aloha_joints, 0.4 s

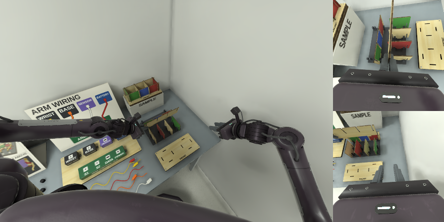R joints 6 33 -3 111 -68 -31 -129, 516 -162 211, 51 49 -71, 69 -72 0, 29. L joints 73 72 -115 115 -7 -19 -120, 487 209 137, 58 -37 -73, -70 -67 -22, 3. Torso joints 824. Base. Head 11 50. Camera 130 15 750, 63 12 -77, 19 -98 0
[1.272, 1.251, -2.002, 2.002, -0.128, -0.323, -2.100, 0.03, 0.111, 0.584, -0.060, 1.942, -1.195, -0.537, -2.252, 0.26, 0.824, 0.000, 0.000, 0.000, 0.191, 0.875]

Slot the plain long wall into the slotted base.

[1.199, 1.230, -2.004, 2.151, -0.114, -0.401, -2.002, 0.00, 0.112, 0.583, -0.060, 1.941, -1.196, -0.537, -2.252, 0.26, 0.824, 0.000, 0.000, 0.000, 0.188, 0.876]
